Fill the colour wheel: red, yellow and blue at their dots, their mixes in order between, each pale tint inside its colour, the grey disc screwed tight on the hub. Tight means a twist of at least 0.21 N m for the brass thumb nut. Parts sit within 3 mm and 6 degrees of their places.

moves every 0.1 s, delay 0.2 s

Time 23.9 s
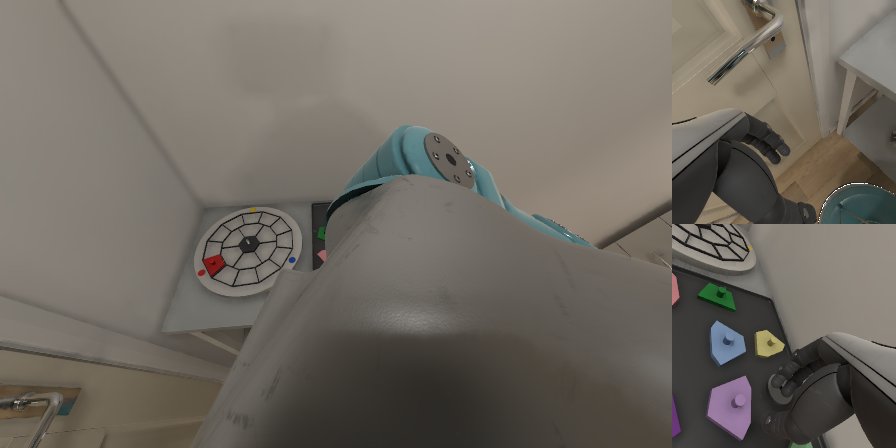C552 R551647374499600500426500567027t516526624i524568625m507568625e581578295 L425627224544588518590456495060t515491624i521416625m504416625e457610160 E427552

R532519496e496505504
R516519499
hold
R501502500
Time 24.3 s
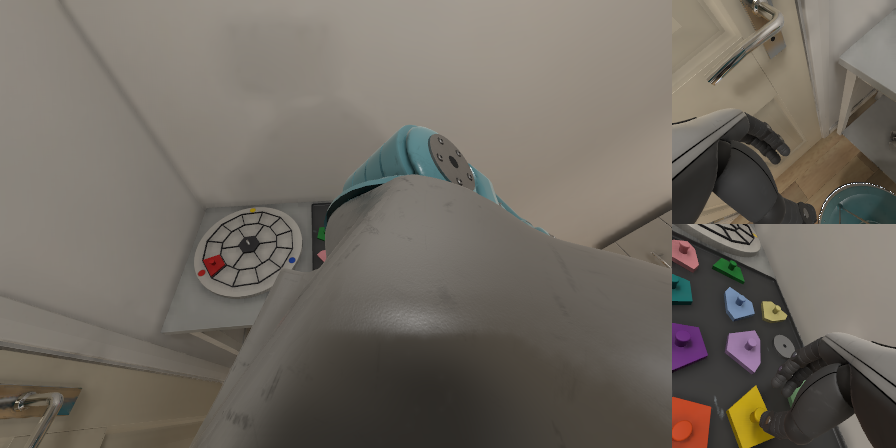C552 R569653371499600499426500567027t516526624i524568625m507568625e579582291 L425627224544588518590456495060t515491624i521416625m504416625e457610159 E427552

R500500500
hold
R500505501
R500514501
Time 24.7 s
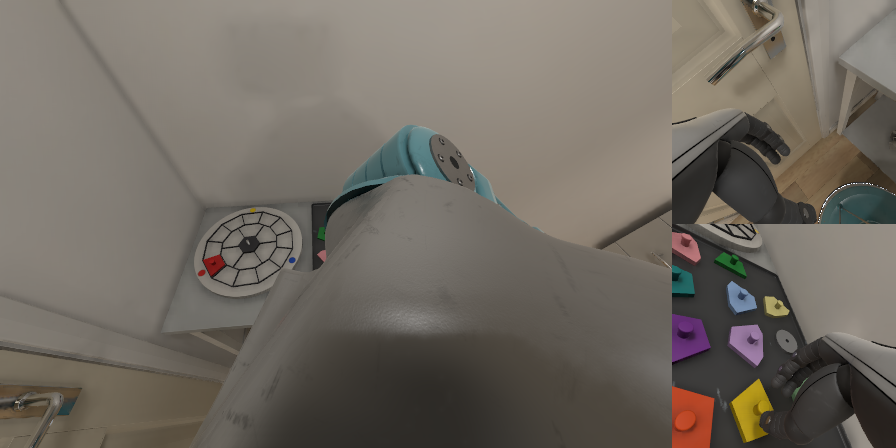C552 R570654370500600499426500567027t516526624i524568625m507568625e578582292 L425627224544588518590456495060t515491624i521416625m504416625e457610159 E427552

R500519500t500504500i499495500m500495500
R500519500
R500513500t499504500m500495500
R500506500t499504500i500495500m500495500
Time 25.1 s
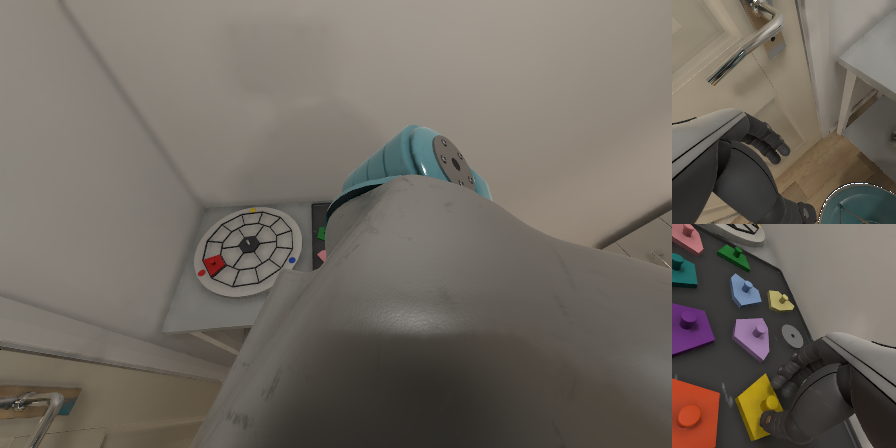C552 R570660371500600499426500567023t516527624i524566625m507566625e577585293 L425627224544588518590456495060t515491624i521416625m504416625e457610159 E427552

Rm500495500
Rt500503500i500495500m500495500
Rt500504500i500495500m500495500
Rt500504500i500495500m500495500
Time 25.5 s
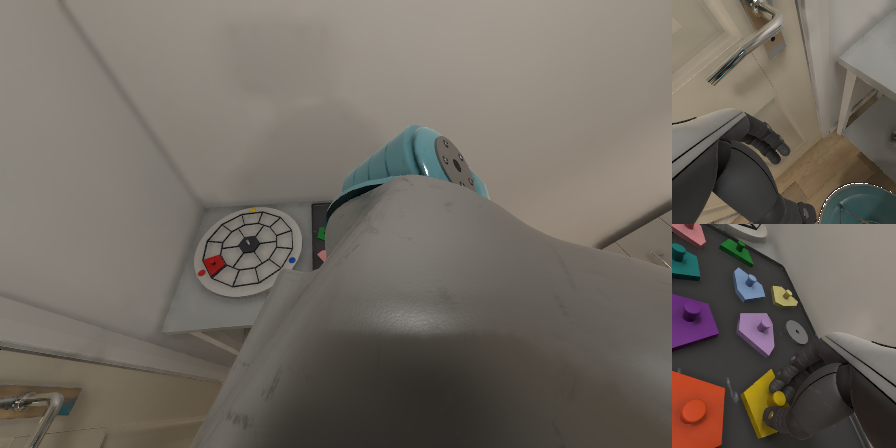C552 R570663371500600499426500567013t515532624i524560625m507560625e575586294 L425627224544588518590456495060t515491624i521416625m504416625e457610159 E427552

Rt500502500i500495500m500495500
Rt500502499i500499499m499499499
Rt501507498i499498499m499498498
Rt501511496i499497498m499497497
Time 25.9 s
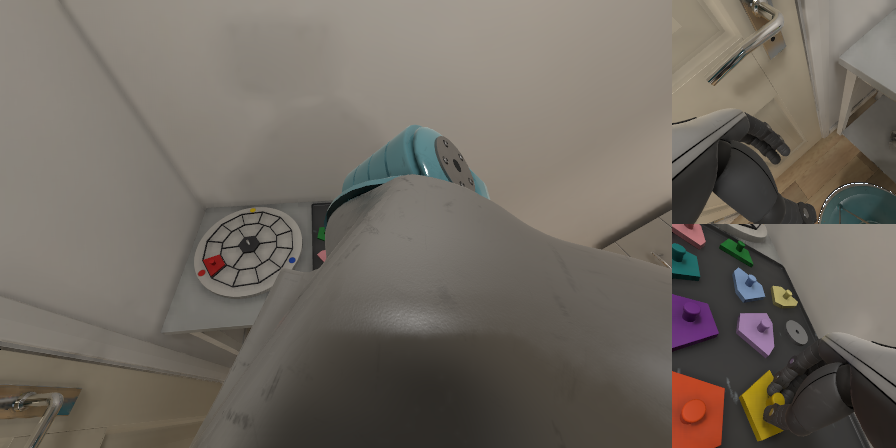C552 R570662371500600499426500567008t515533625i524556626m507555626e575586294 L425627224544588518590456495060t515491624i521416625m504416625e457610159 E427552

R500495500
R500486500t501509497i499494498m500496499
R496474500
R490465501
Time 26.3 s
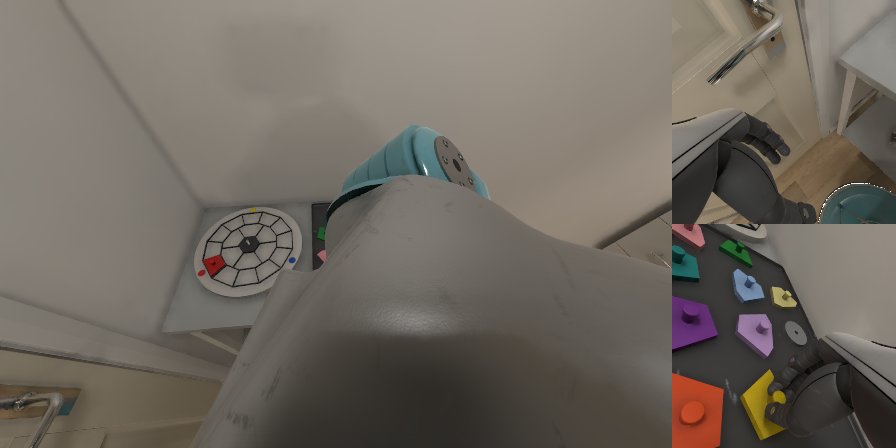C552 R570660371500600499426501567005t515536623i524557625m506555624e576585293 L425627224544588517590456495060t515491624i521416625m504416625e457610159 E427552

R476465502
R457472504500501500500
R442483505
R436493505500502501500
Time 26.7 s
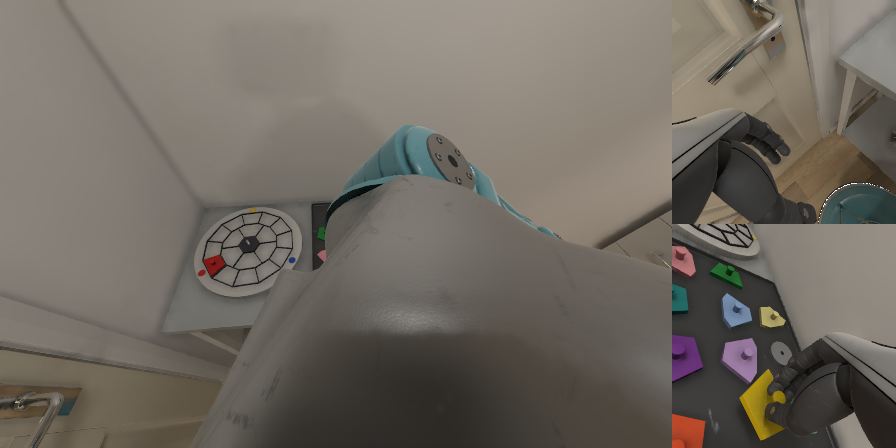C552 R560646372501600499426501567004t515536623i524557625m506553625e580580290 L425627224544588518590456495060t515491624i521416625m504416625e457610159 E427552

R435498505500502501500e487519509
R435499506500502501500e479528510
R435500506500502501500e476528514
R434500506500502500500e475525518
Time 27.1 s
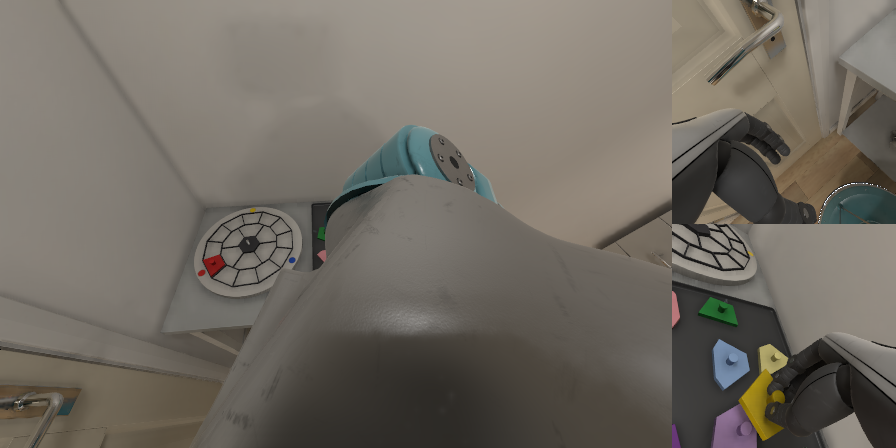C552 R536644374500600499427501569004t515536623i524557626m506553624e578583292 L425627224544588517590456495060t515491624i521416625m504416625e457610159 E427552

R434500506501502500500i498493497m500499499e476521524
R435500506500503500500e473520525
R436500505e466521525
R435499505500502501500
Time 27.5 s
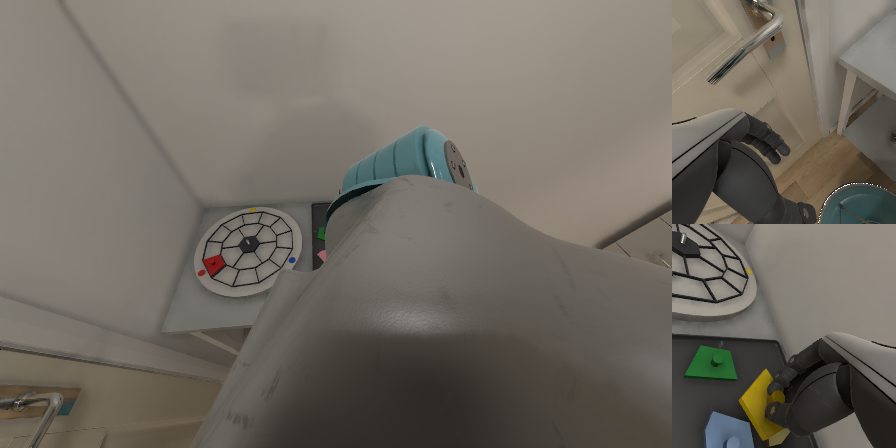C552 R508644376500600500430500571004t515536623i524557625m506553624e568593300 L425627224544588517590456495060t515491624i521416625m504416625e457610159 E427552

R435499505501502501500
R435499506501502500500
R435500506500502500500
R435500505500502500500
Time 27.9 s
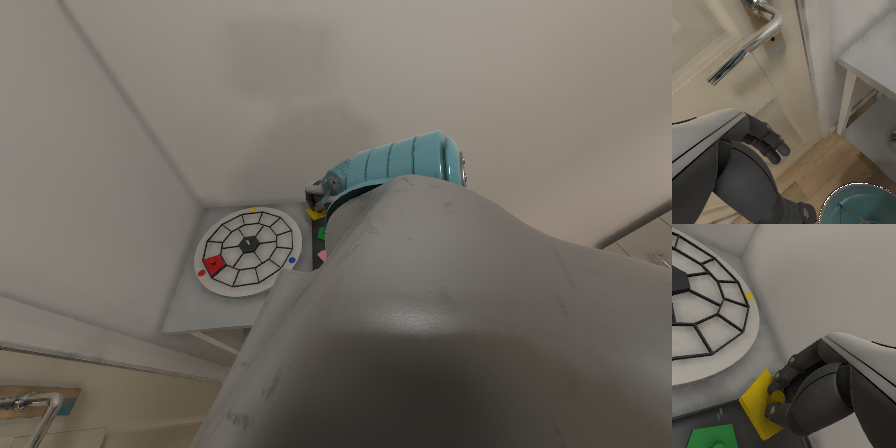C552 R481644379500600500432500573004t515536623i524557625m506553624e551602310 L425627224544588517590456495060t515491624i521416625m504416625e457610159 E427552

R435500505500502500500
R435499505500502501500
R435500505500502501500
R436502505501502500500t500508498m501500500
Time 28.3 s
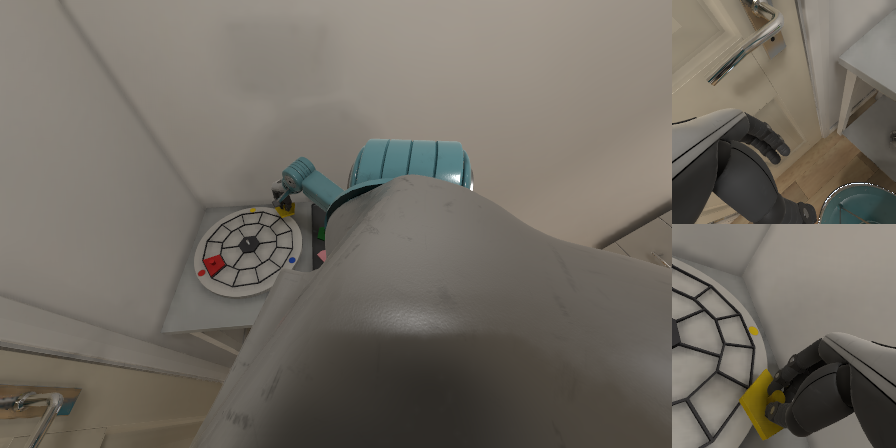C552 R453645381500600499435501576004t515536623i524557625m506553624e529607319 L425627224544588517590456495060t515491624i521416625m504416625e457610159 E427552

R441507505
R451515504500501501500
R467521502
R484523500
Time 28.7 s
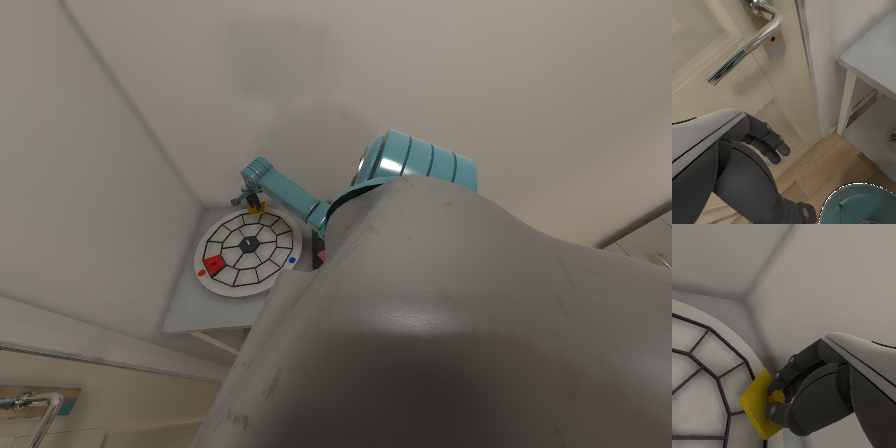C552 R428646384501600500436501577004t515536624i524557625m507554624e505605324 L425627224544588517590456495060t515491624i521416625m504416625e457610159 E427552

R496519499
hold
R501503499
hold
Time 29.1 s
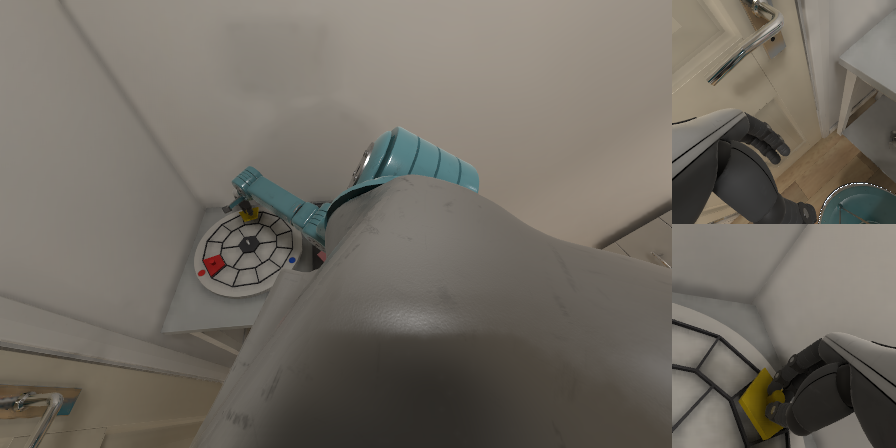C552 R421654384500600499437501578004t515536624i524557625m507554625e496603324 L425627224544588517590456495060t515491624i521416625m504416625e457610159 E427552

hold
R501503500501508500500
R501505501501516500500
R500505500500516500500
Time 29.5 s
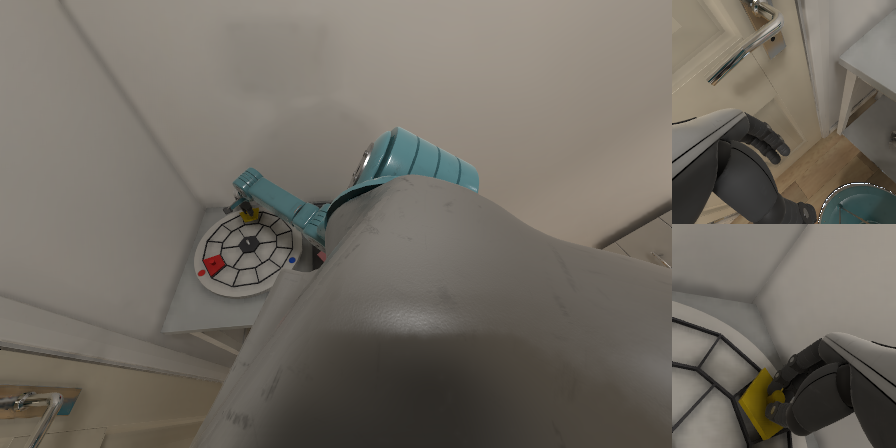C552 R421655384500600500438500578004t515536624i524557625m507554625e496603324 L425627224544588518590456495060t515491624i521416625m504416625e457610159 E427552

R500504500500511500500
R501505500500506499500
R501505500
R500505500
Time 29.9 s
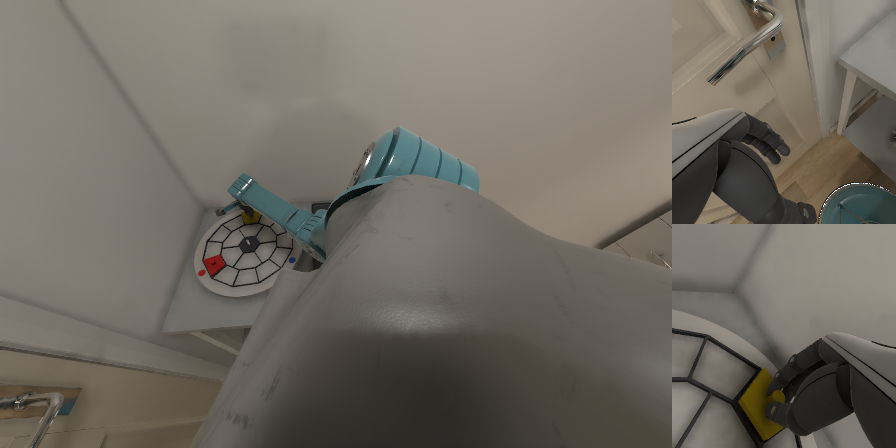C552 R422657384500600500454500589004t515536624i524557625m507554625e492604320 L425627224544588517590456495060t515491624i521416625m504416625e457610159 E427552

R500505500
R500503500
hold
Rt502508498m499499500
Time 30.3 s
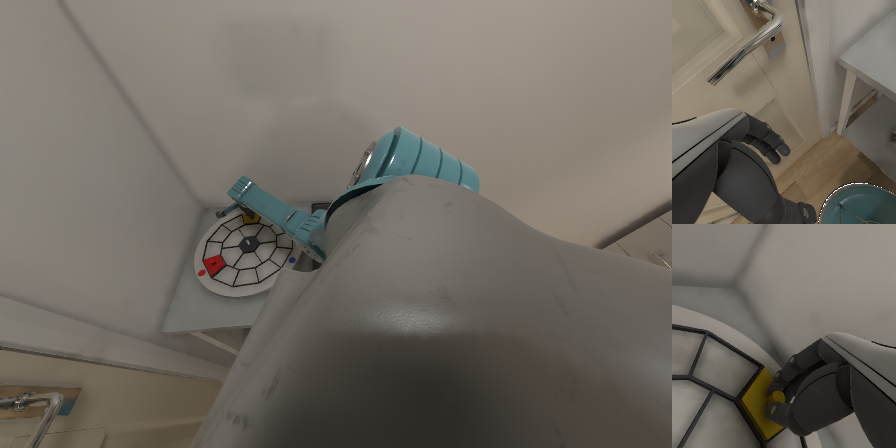C552 R421659384500600500455500589004t514536624i524557625m507554625e491603320 L425627224544588518590456495060t515491624i521416625m504416625e457610159 E427552

hold
Rt502506498i499495498
Rt501502500i500498500m501500500
Rt500499500i500501500
Rt500498500i500502500m501502500
Rt500498500i500503500m500502500
Rt500497500i500503500m500503500
Rt500497500i500503500m500503500
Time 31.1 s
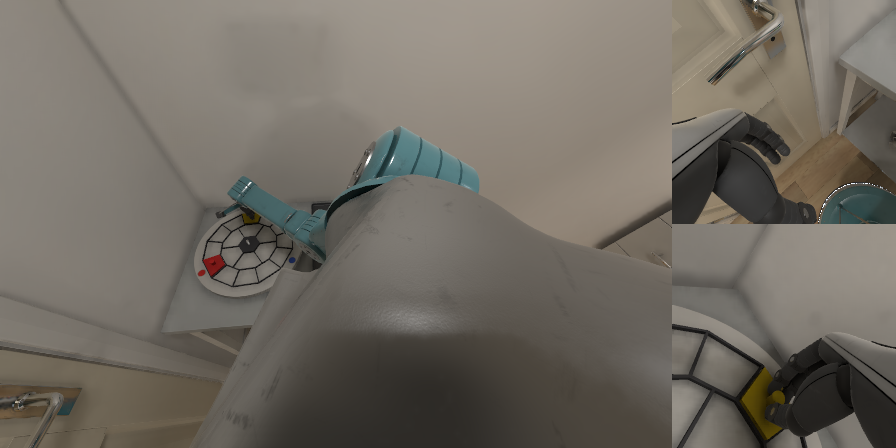C552 R421659384500600500455500589007t514535624i524558625m507555625e491603320 L425627224544588518590456495060t515491624i521416625m504416625e457610159 E427552

Rt500497500i500503500
Rt500497500i500503500
Rt500497500
R500499500t501494501i500505501m500504500
R501489500t501489501i500509501m500511500
R505478499t501492500
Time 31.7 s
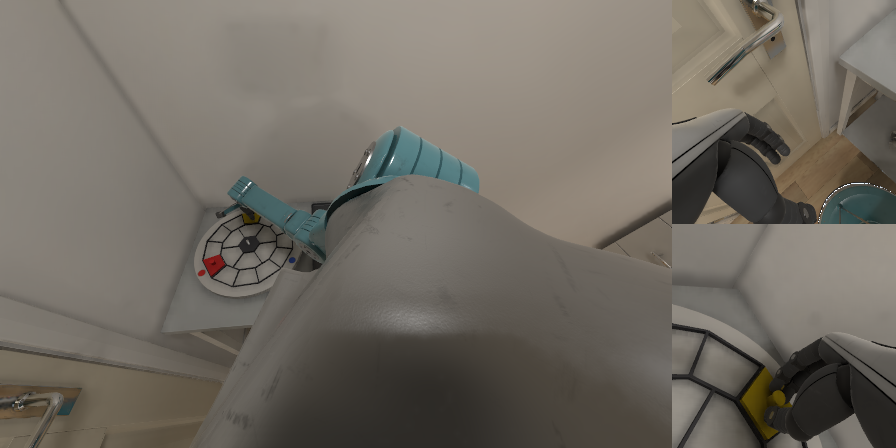C552 R422659384500600500455500589014t514532623i524562625m507559625e491603320 L425627224544588518590456495060t515491624i521416625m504416625e457610159 E427552

R519473494500499500500t500498500i500503500m499506500
R535476488500497500500
R550485484500493500500
R559493481500489500500
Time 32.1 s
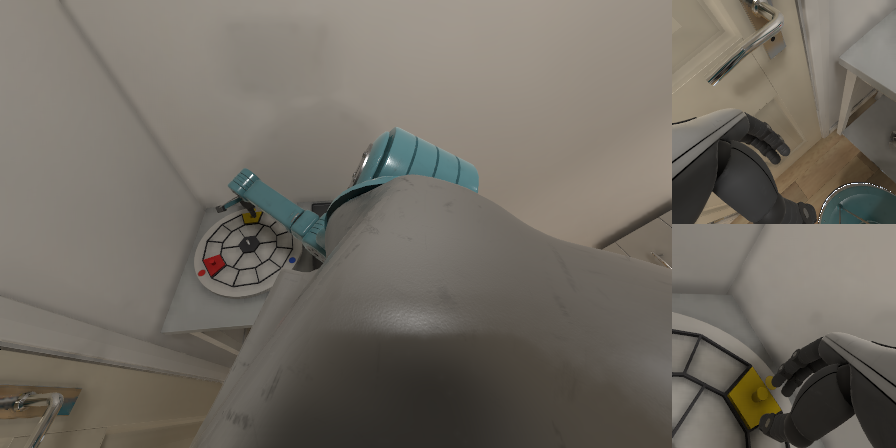C552 R427650382500600500454500589030t515524624i524569626m507569625e496605319 L425627224544588518590456495060t515491624i521416625m504416625e457610159 E427552

R562498479499487500500
R562500479499487500500
R562501479499486499500
R563501479500486499500
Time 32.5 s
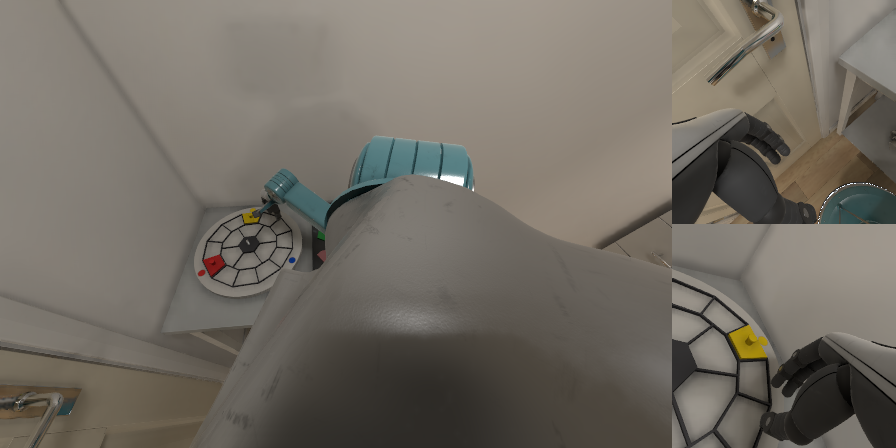C552 R451647374499600500441499581029t515525624i524569626m506569625e521610314 L425627224544588518590456495060t515491624i521416625m504416625e457610159 E427552

R563500479499486500500
R563500479499486500500
R562500480500486500500
R562501480500486500500
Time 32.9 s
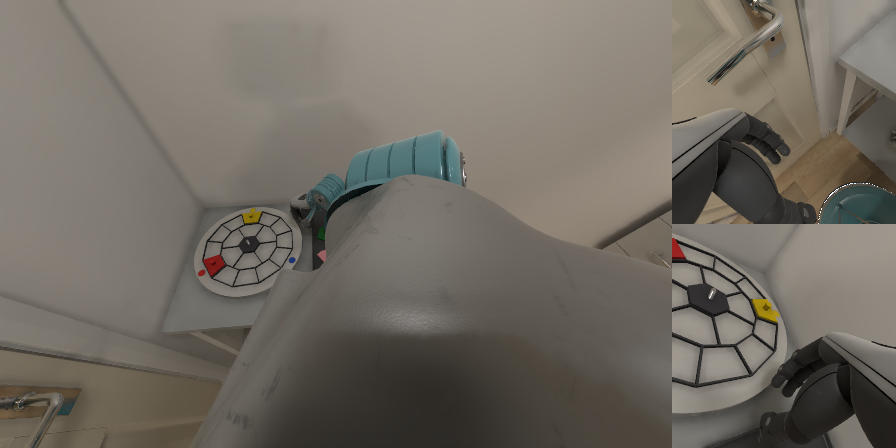C552 R477647365500600500426500567029t515525624i524569626m506569625e550604307 L425627224544588518590456495060t515491624i521416625m504416625e457610159 E427552

R562501480499486500500e550454481
R562500480499487500500e537462472
R562500480499487500500e525471465
R562500479500486500500e521469469
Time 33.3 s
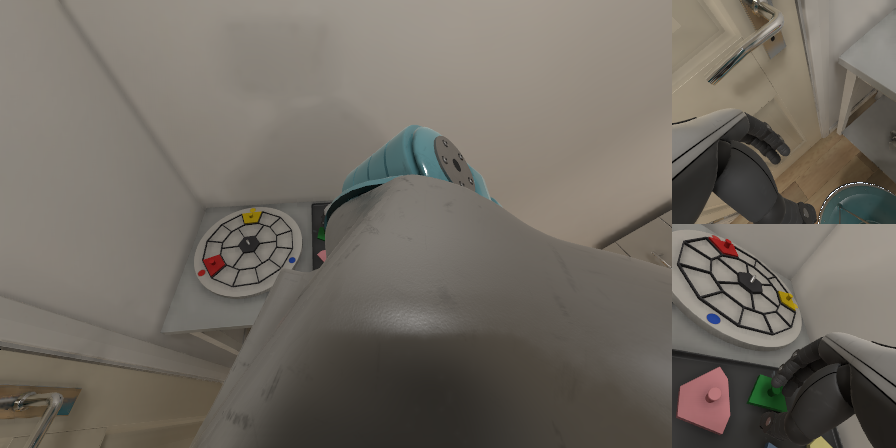C552 R503647356500600500414500550029t515525624i524569626m506569625e574587299 L425627224544588518590456495060t515491624i521416625m504416625e457610159 E427552

R562501479500486500500e519467475
R561501480500486499500e508483471
R561500480500486499500e495504465
R561500479499486500500e488515468
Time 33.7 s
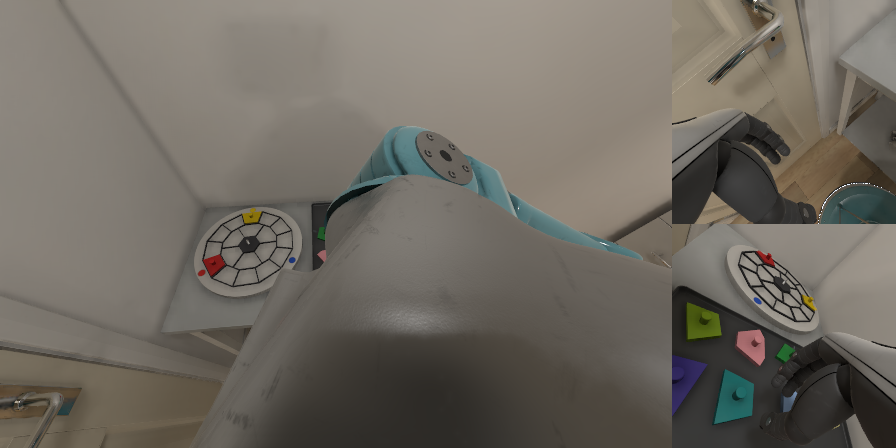C552 R530647347500600500406500533029t515525624i524569626m506569625e584573286 L425627224544588518590456495060t515491624i521416625m504416625e457610159 E427552

R561501478499486500500e488515478
R560502478499486500500e496503490
R556505480499489500500e502496498
R551508483499492499500e502497502
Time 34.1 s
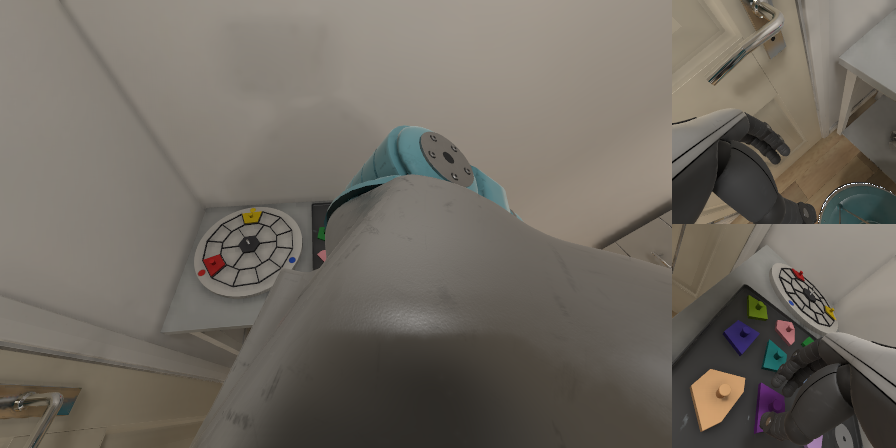C552 R556647339500600501401500514028t515525624i524569626m506569625e581576273 L425627224544588518590456495060t515491624i521416625m504416625e457610159 E427552

R536515488499495499500e499504505
R520520492
R508516497
hold
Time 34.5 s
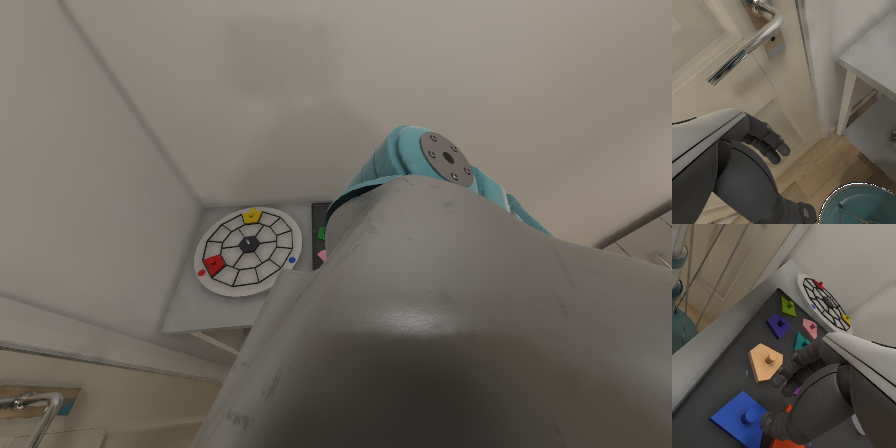C552 R574651332499600500400499504028t515525624i524569626m506569625e581576273 L425627224544588518590456495060t515491624i521416625m504416625e457610160 E427552

hold
hold
R499510500
R499519500t500502500i500497500m500498500
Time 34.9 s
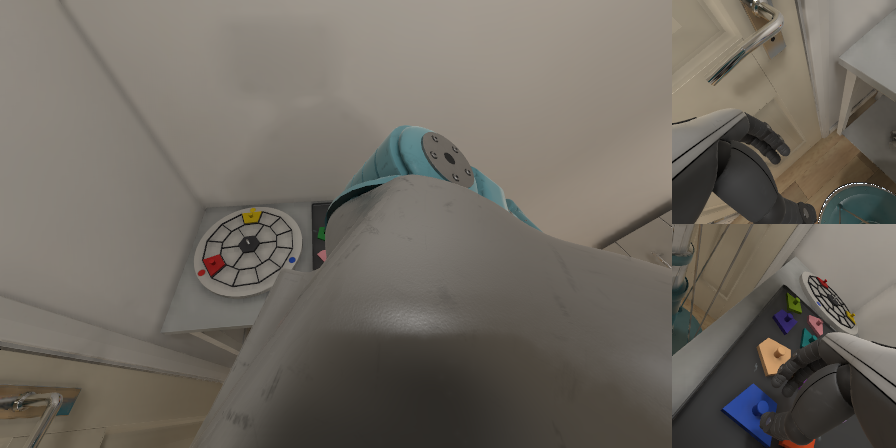C552 R575654332500600500400500503028t515525624i524569626m506569625e580577274 L425626224544588518590456495060t515491624i521416625m504416625e457610160 E427552

R499520500t500504500i500494500m500496500
R500516500t500504500
R500510500t500504500i500494499m500496500
Rt500504500i500494499m500496500
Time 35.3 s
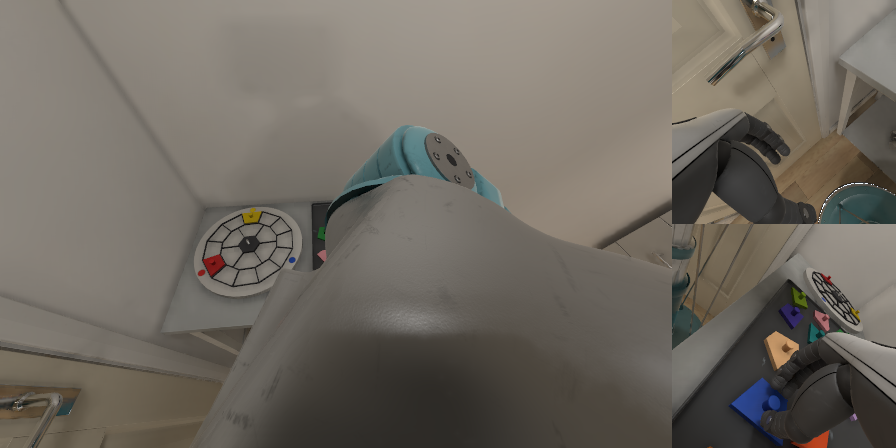C552 R575660331500600499400500503023t515528624i524565626m506566625e579580276 L425626224544588518590456495060t515491624i521416625m504416625e457610159 E427552

Ri500495500m500496500
Rt500504500m500496500
Rt500504500i500496500m500496500
Rt500504500i500495500m500496500
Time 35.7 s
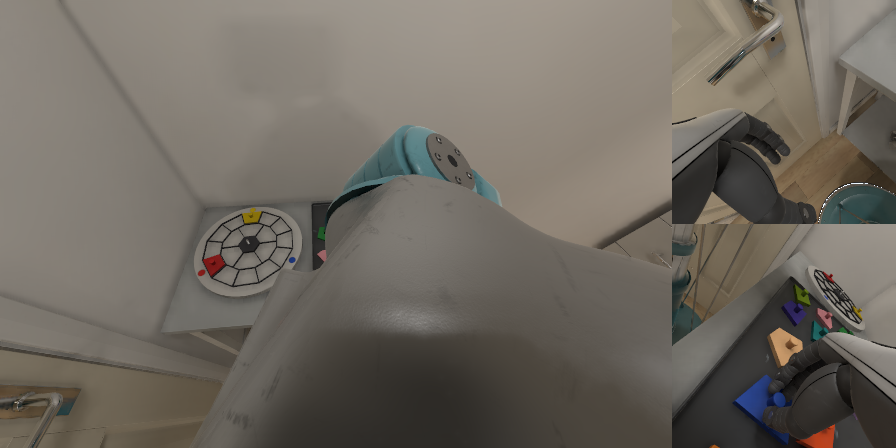C552 R575662332500600500400500503013t515532624i524558625m506561625e578581277 L425627224544588518590456495060t515491624i521416625m504416625e457610160 E427552

Rt500504500i500495500m500496500
Rt500501500i499498500m500501500
Rt500504498i499499499m500499499
Rt501508497i499498498m500497498
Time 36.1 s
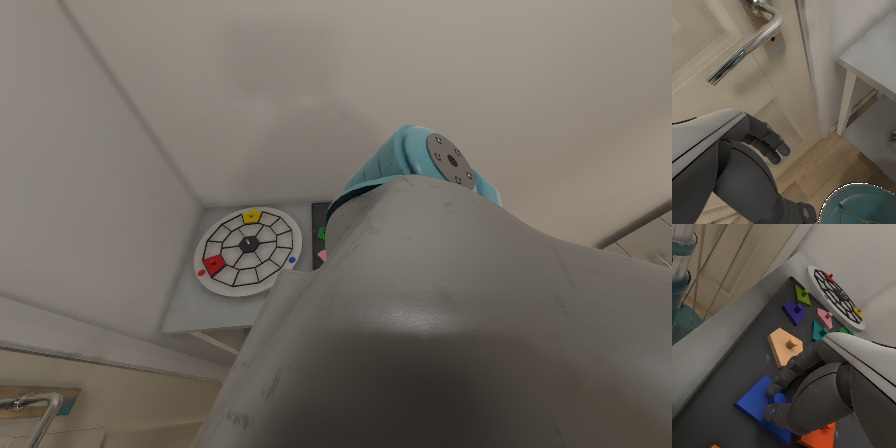C552 R575662331500600499400500503007t515534625i524555626m506558625e578581277 L425627224544588518590456495060t515491624i521416625m504416625e457610159 E427552

Rt501511497i499496498m500495498
R500498500t501509497
R500490500
R499480500m500495498
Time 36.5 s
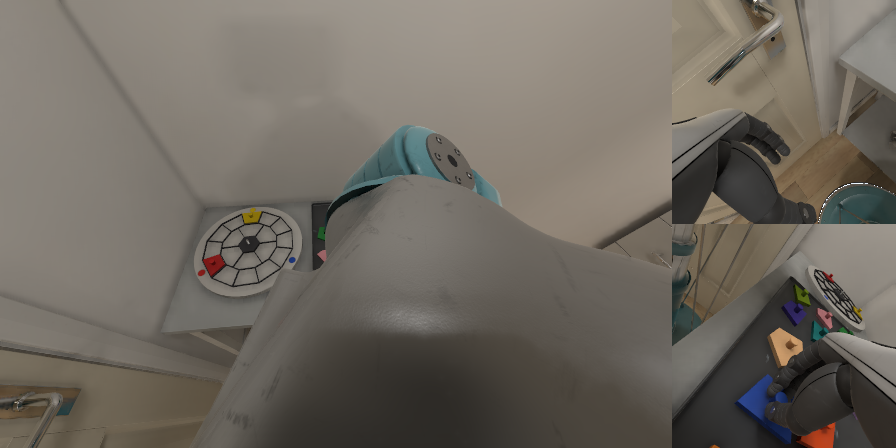C552 R575662331500600499400500503005t515537624i524555625m506558625e578581277 L425627224544588518590456495060t515491624i521416625m504416625e457610159 E427552

R493469501i499496499
R485463502e509478486
R467468503501502500500e513470489
R449478505500504501500e510476493
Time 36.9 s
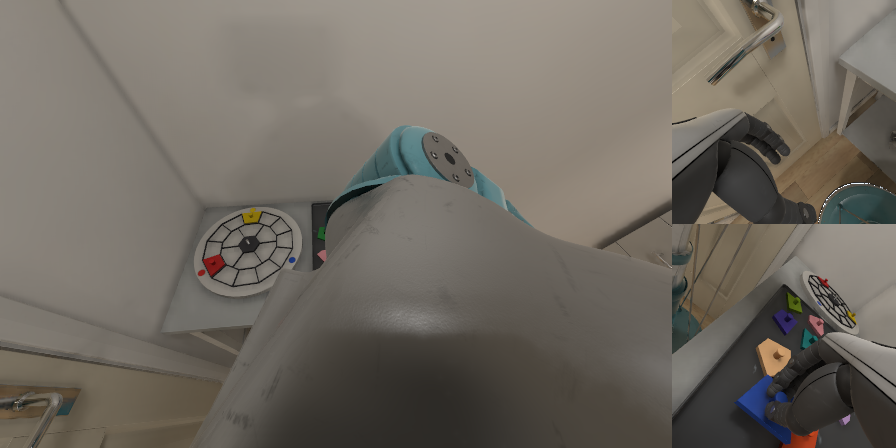C552 R572650332501600500400501503005t516537623i524554625m506558625e581575272 L425627224544588518590456495060t515491624i521416625m504416625e457610160 E427552

R438489505500505501500e503492497
R435496506500506501500e498505501
R434500506500506501500e494515503
R434500506500505501500e489525506
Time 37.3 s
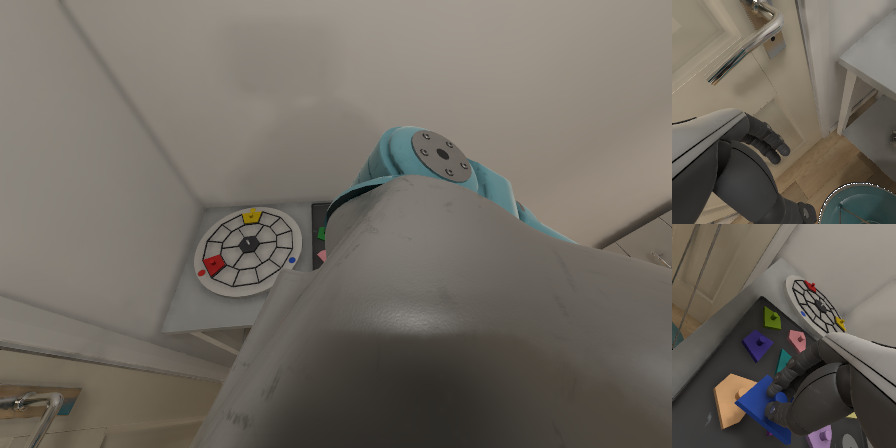C552 R552644334501600500400501509005t515537623i524554625m507558625e584569271 L425627224544588517590456495060t515491624i521416625m504416625e457610159 E427552

R434500506500505501500
R434500506500506501500
R434500506500506500500
R434499506501506500500
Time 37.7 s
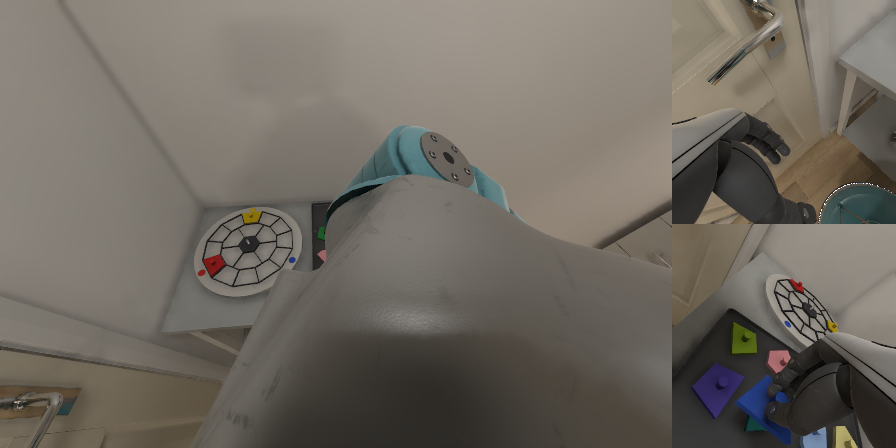C552 R524644336500600499401501517005t516537623i524554625m507558625e580578274 L425627224544588517590456495060t515491624i521416625m504416625e457610159 E427552

R435499506501506501500e476531527
R435500506500506501500e479524539
R435500506500505500500e473524541
R435500506500505500500e459531531
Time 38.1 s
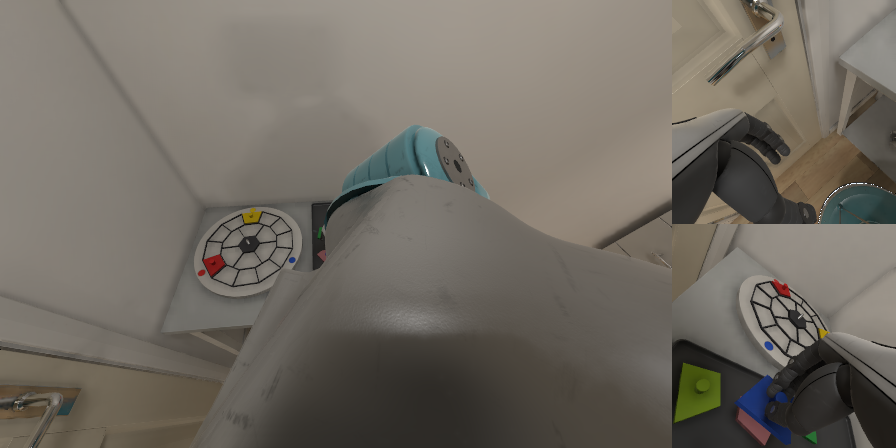C552 R496644339500600500403500525005t516537623i524554625m507558625e572591284 L425627224544588518590456495060t515491624i521416625m504416625e457610160 E427552

R436501506500506501500e449534521
R438503505500505501500e446531516
R446510504500504500500
R458518504
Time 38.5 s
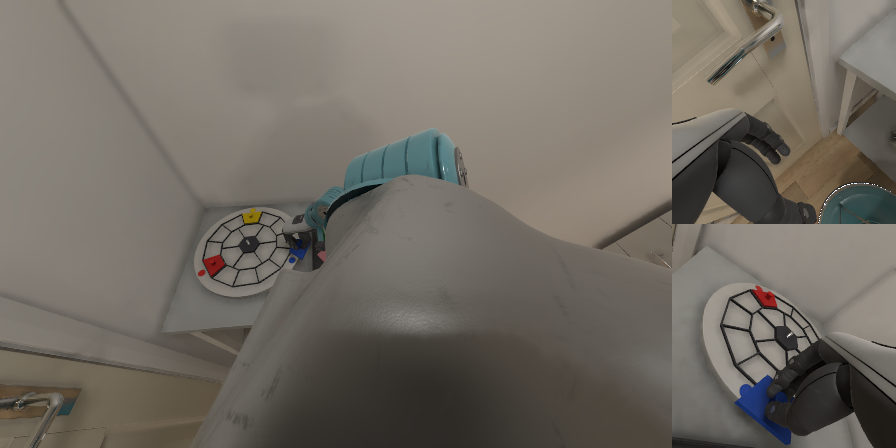C552 R469645342500600500406500533005t516537623i524554625m507558625e556603298 L425627224544588517590456495060t515491624i521416625m504416625e457610159 E427552

R476522502t500508498
R491521500
R499514499
hold
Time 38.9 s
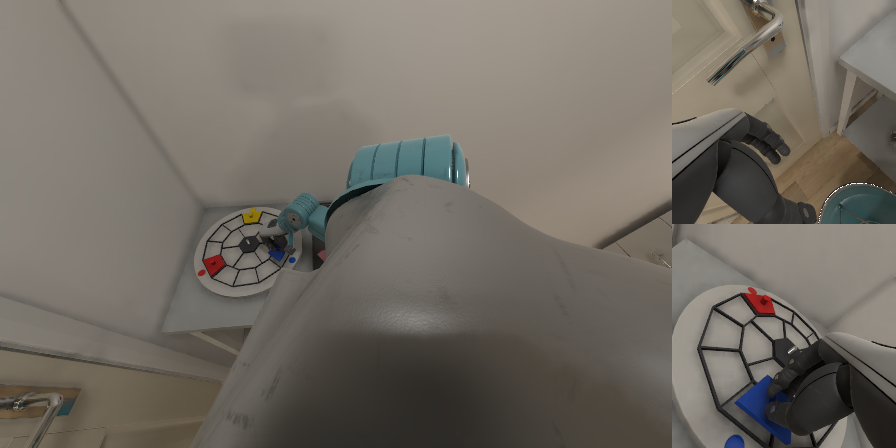C552 R454652343501600499406501535005t515537624i524554625m507558625e539610302 L425627224544588517590456495060t515491624i521416625m504416625e457610159 E427552

hold
hold
R501503500501501501500
R501506499
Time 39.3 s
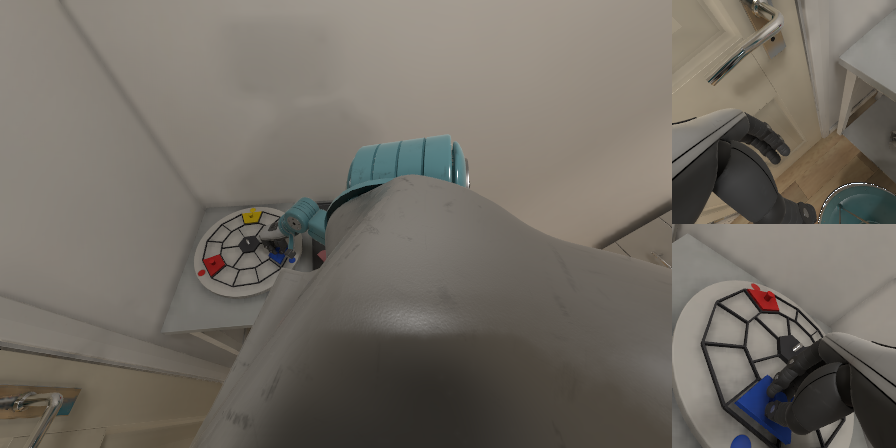C552 R454655343500600500406501535004t515537624i524554625m507558625e539611301 L425627224544588518590456495060t515491624i521416625m504416625e457610159 E427552

R501508499500501500500
R500506500
R500506500
R500505500
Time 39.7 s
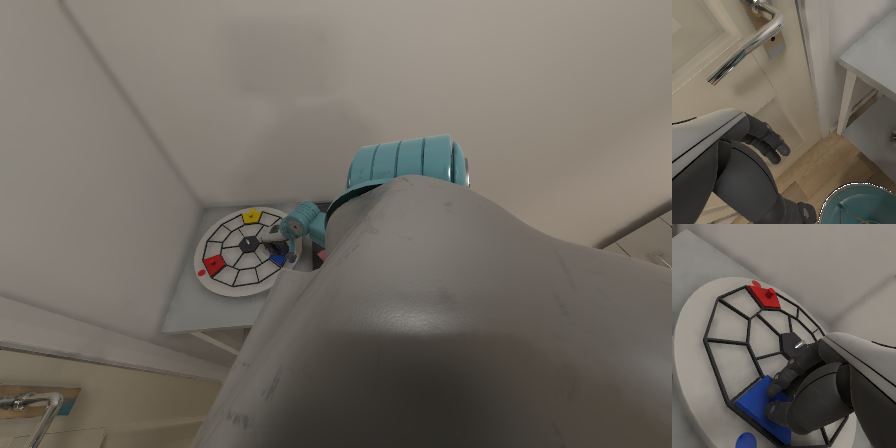C552 R454657343500600500407500536004t515537624i524554625m507558625e539611299 L425627224544588518590456495060t515491624i521416625m504416625e457610159 E427552

R500503500
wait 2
Rt500504499i500498499m500497499
Rt500501500i500501500m500500501
Rt500499500m500501500
Rt500498500i500502500m500502500
Rt500497500i500502500m500503499
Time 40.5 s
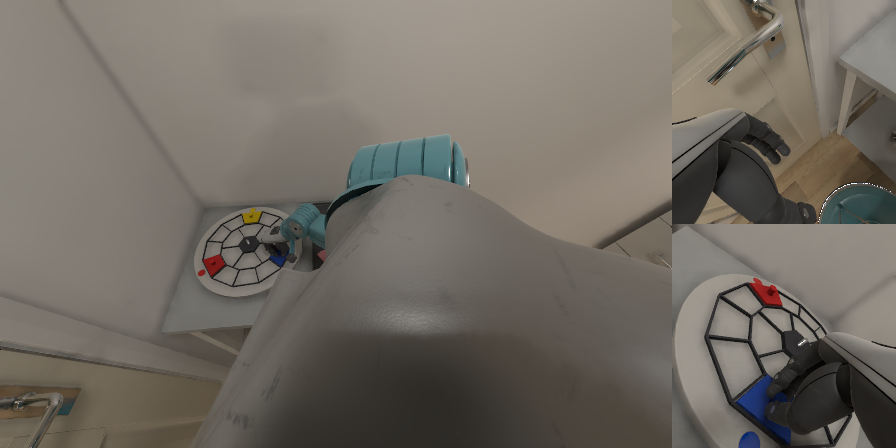C552 R454659343500600500407500536006t515536624i524555625m507558625e539611299 L425627224544588518590456495060t515491624i521416625m504416625e457610159 E427552

Rt500497500i500503500m500503500
R500501500t500497500i500503500m500502500
Rt500497500i500503500m500501500
R501494500t500492500i500510500m500503500
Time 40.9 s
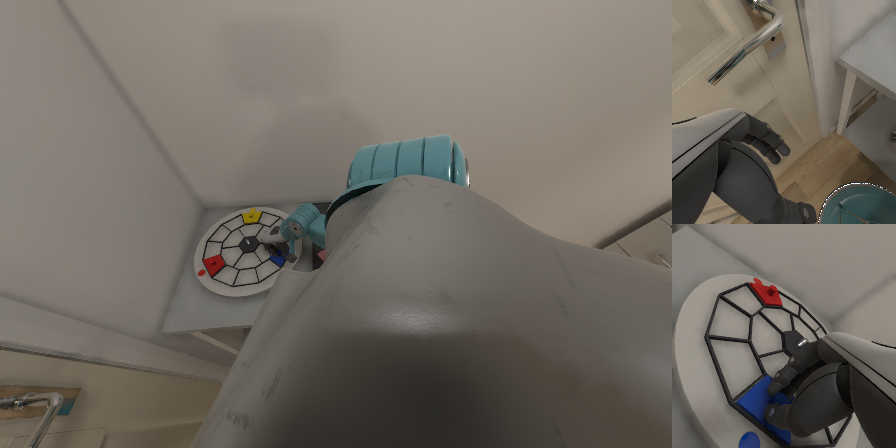C552 R454659343500600500407500536011t515534624i524557625m507562625e539611299 L425627224544588518590456495060t515491624i521416625m504416625e457610159 E427552

R503481500t500488500i500513500m500506500
R514473501500499500500t500493500i500509500
R533474503500497500500t500498500i500503500
R552482504500495500500
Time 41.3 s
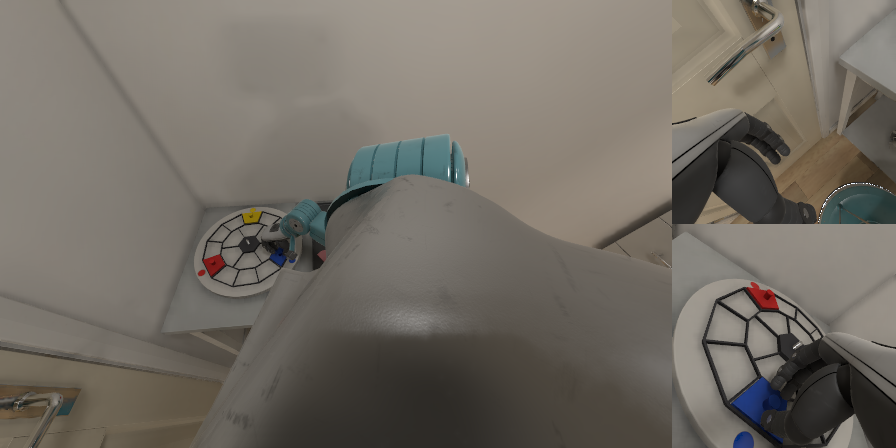C552 R455654343500600500407500536027t515525624i524568625m507566625e540610300 L425627224544588518590456495060t515491624i521416625m504416625e457610159 E427552

R563491504500492500500e555470496
R567497504499491500500e555463494
R569500505499491500500e552458494
R569501506500490500500e546455493
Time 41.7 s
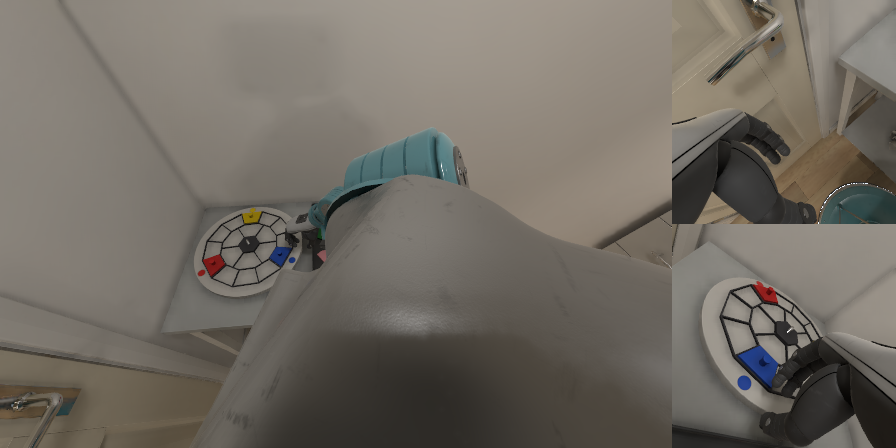C552 R477647344500600500404500528028t515525624i524569625m507568625e557602300 L425627224544588518590456495060t515491624i521416625m504416625e457610159 E427552

R569501506500490499500e535462487
R569500506500491499500e519479476
R569500505500491500500e511488474
R569500504500490500500e510486484
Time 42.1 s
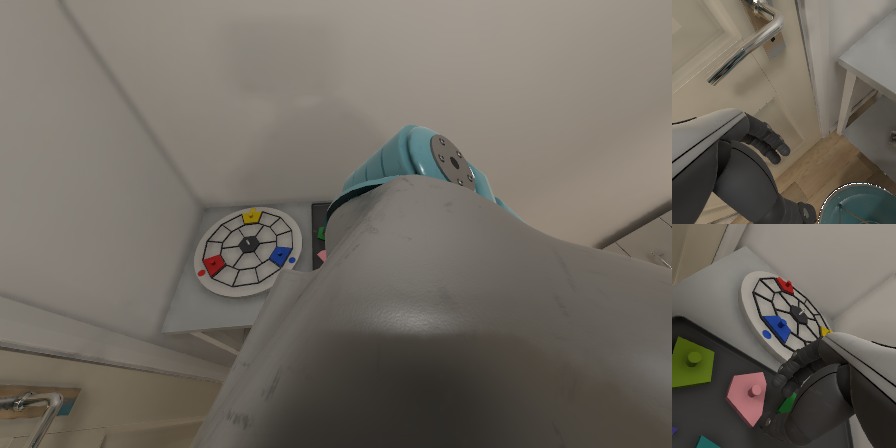C552 R507647347500600500401500514028t515525624i524569625m507568625e576584296 L425627224544588518590456495060t515491624i521416625m504416625e457610159 E427552

R569501504500490500500
R569501505500490500500
R569501505500490499500
R566502505500490499500e501498507
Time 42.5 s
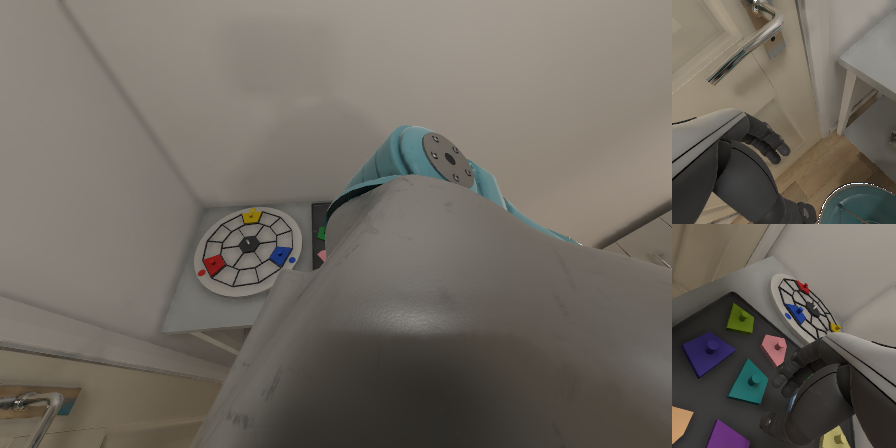C552 R536647348499600500400499500028t515525624i524569625m507568625e581578288 L425627224544588518590456495060t515491624i521416625m504416625e457610159 E427552

R563504505500491499500e493512509
R550511504500494499500e488520510
R533520502499497499500e488517512
R516520500
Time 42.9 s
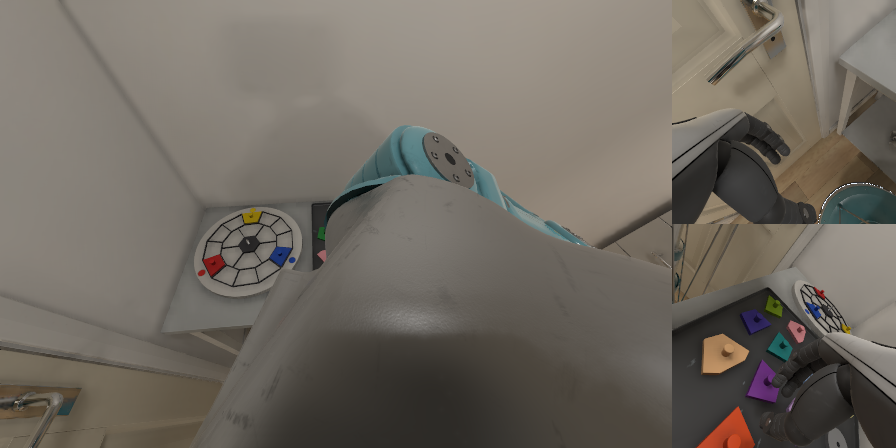C552 R564648350499600501401499487028t515525624i524569625m507568625e582577290 L425627224544588518590456495060t515491624i521416625m504416625e457610159 E427552

R506511500
hold
hold
hold
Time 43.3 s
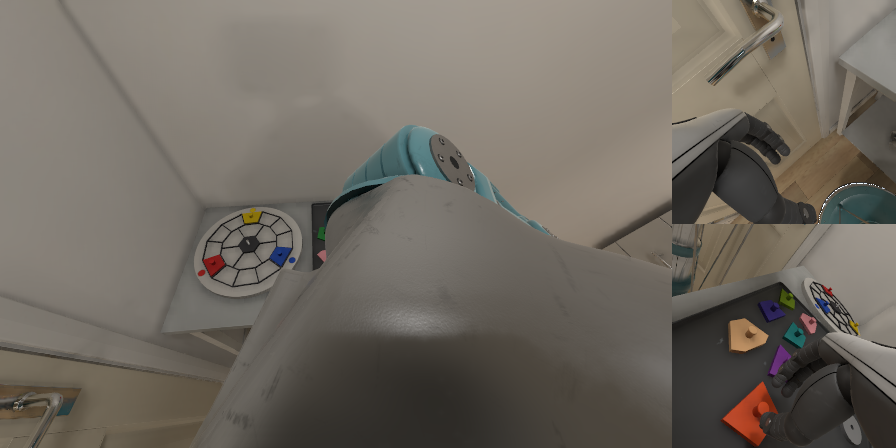C552 R570654350499600500401499486028t515525624i524569625m507568625e578582294 L425627224544588518590456495060t515491624i521416625m504416625e457610159 E427552

R500510500
R500519501t500501500i500499500m500498500
R499520501t500503500i500497500m500496500
R499516500m500496500
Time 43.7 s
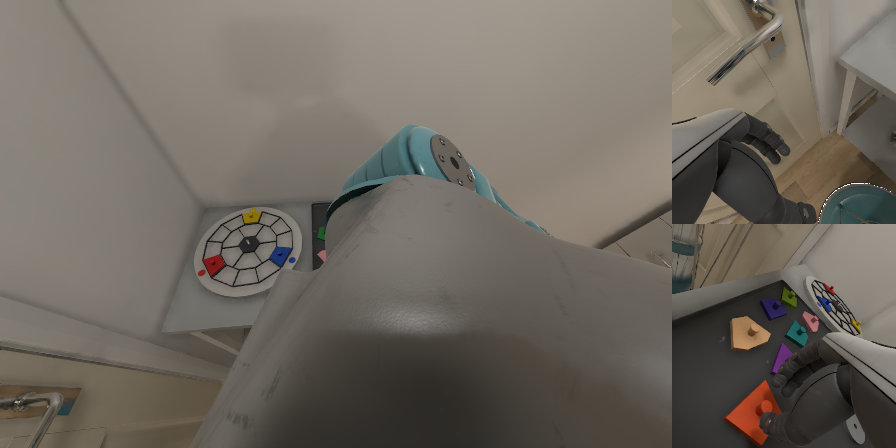C552 R570657350500600500401500486028t515525624i524569625m507568625e578582295 L425627224544588518590456495060t515491624i521416625m504416625e457610160 E427552

R500509500t500503500i500497500m500496500
Rt500503500i500497500m500496500
R500501500i500497500m500496500
Rt500503500i500496500m500495500
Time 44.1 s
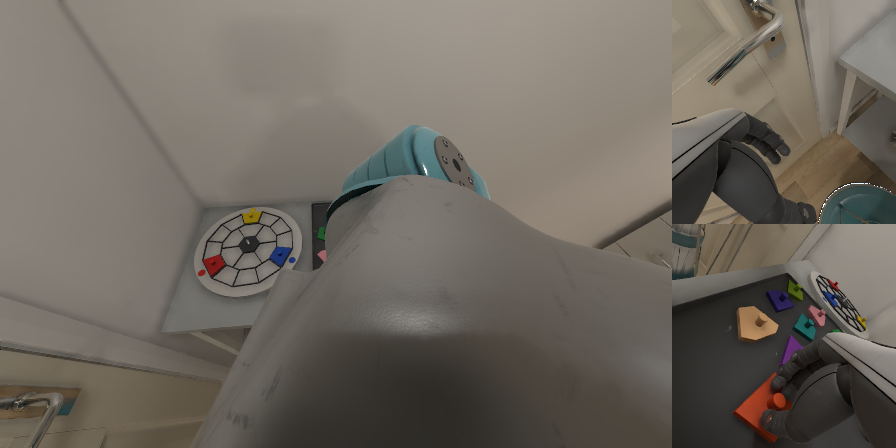C552 R570662351500600500401500486021t515528624i524565625m507563625e576585297 L425627224544588518590456495060t515491624i521416625m504416625e457610159 E427552

Ri500496500m500495500
Rt500503500i500496500m500495500
Ri500496500m500495500
Rt500503500i500496500m500495500
